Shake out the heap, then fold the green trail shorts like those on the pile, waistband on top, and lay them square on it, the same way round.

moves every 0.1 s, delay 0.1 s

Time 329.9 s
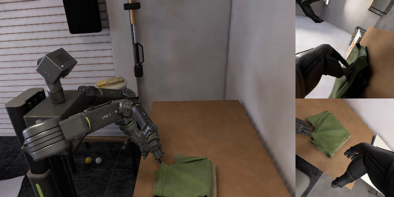C526 R474652432466594504593534488075t513495604i518583606m504583605r489584602l477584588e424590370 L498709477536574443510557581000t512470605i513451605m505463561r491466554l482467549e450660578

L497485509t500507500i499494500r500500501
L497483508500500501500
L496482509502497502500t500510500i500491500
L496480509505494503500t500503500i500497500
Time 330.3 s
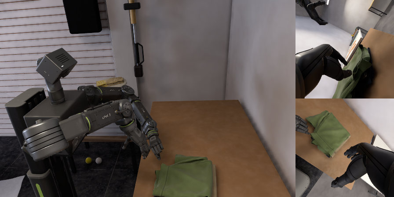C526 R474652432466594504593534488075t513495604i518583606m504583605r489584602l477584588e424590370 L497704480536574444510557581009t512476604i513445605m505463562r491466555l482467550e449655582

L496479509508491504500t500506500i500494500
L496478509510490505500t500503500i500498500
L496476510511489506500t500508500i500492500
L495475511511488507500t500503500i500498500
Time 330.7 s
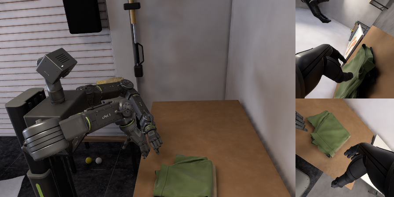C526 R474652432466594504593534488075t513495604i518583606m504583605r489584602l477584588e424590370 L496697483537580452500551586019t512483604i513439605m505463562r491466555l482467550e449645585

L496474511512487507500t501507500i500493500
L496474511512486507500t500502500i500498500
L497473511513485507500t500507500i500493500
L497473511514485508500t500502500i500498500
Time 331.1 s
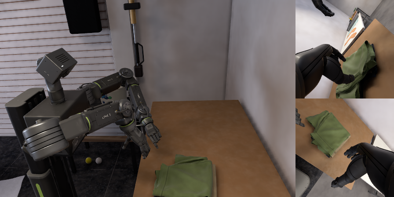C526 R474652432466594504593534488075t513495604i518583606m504583605r489584602l477584588e424590370 L495689488536588468483540590028t513489604i513432605m505463562r491466555l482467550e451626584

L497473510514484508500t500507500i500494500
L498473510513483509500t500502500i500499500e495444479
L498473509510483511500t500506500i500494500e492455483
L498473508508483512500t500502500i500498500e490464487
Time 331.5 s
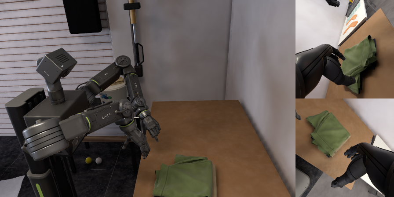C526 R474652432466594504593534488075t513495604i518583606m504583605r489584602l477584588e424590370 L494680492531594488462524589036t512494604i513427605m505463562r491466555l482467550e451605579

L499474508507483513500t500507500i500493500e490467487
L499475507506482513500t500502500i500498500e490470487
L499475506505482513500t500506500i500494500e491475489
L499476506505482513500t500502500i500498500e493482492
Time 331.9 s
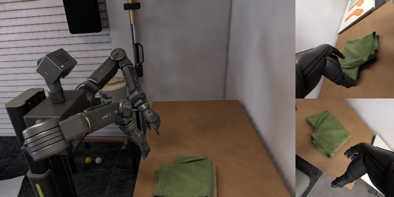C526 R474652432466594504593534488075t513495604i518583606m504583605r489584602l477584588e424590370 L493671495517599500442510581045t512500604i512422605m505463562r491466555l482467550e447594575

L499478506505483512500t500507500i500493500e496490495
L499479506505484512500t500502500i500498500e499496497
L499480505505485511500t500506499i500494499e502500499
L499481504504485511500t500503499i500498499e504503499
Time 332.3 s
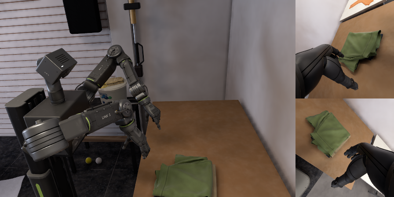C526 R474652432466594504593534488075t513495604i518583606m504583605r489584602l477584588e424590370 L493664498501600507426496567054t512506605i512415605m505463562r491466555l482467550e445589573

L499483503504486510500t500504499i500495498e505504498
L500485503503487510500e506505497
L500486502503488509500i500496499e508506497
L500487502503489508500e508507497
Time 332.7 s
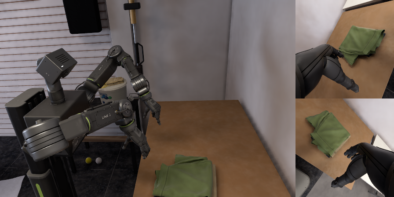C526 R474652432466594504593534488075t513495604i518583606m504583605r489584602l477584588e424590370 L492658499487599510417484553058t512510603i512415605m505463562r491466555l482467550e446590573

Le507506497
hold
L499498501501499501500
L499499500
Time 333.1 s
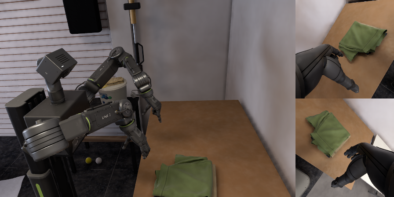C526 R474652432466594504593534488075t513495604i518583606m504583605r489584602l477584588e424590370 L492655500479597511414476544060t512510603i512412604m505463562r491466555l482467550e448592572

L499499500
hold
hold
hold
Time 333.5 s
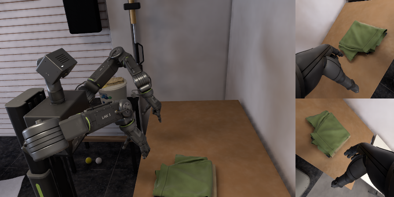C526 R474652432466594504593534488075t513495604i518583606m504583605r489584602l477584588e424590370 L492654500478597511414476544060t512510603i512412604m505463562r491466555l482467550e448592572

hold
hold
hold
hold
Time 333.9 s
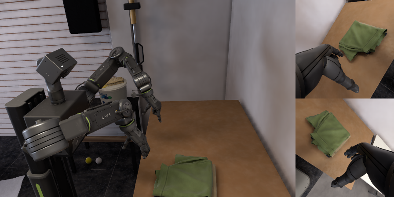C526 R474652432466594504593534488075t513495604i518583606m504583605r489584602l477584588e424590370 L492654500478597511414476544060t512510603i512412604m505463562r491466555l482467550e448592572

hold
hold
hold
hold
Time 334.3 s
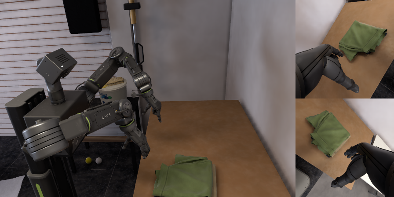C526 R474652432466594504593534488075t513495604i518583606m504583605r489584602l477584588e424590370 L492654500478597511414476544060t512510603i512412604m505463562r491466555l482467550e448592572

done
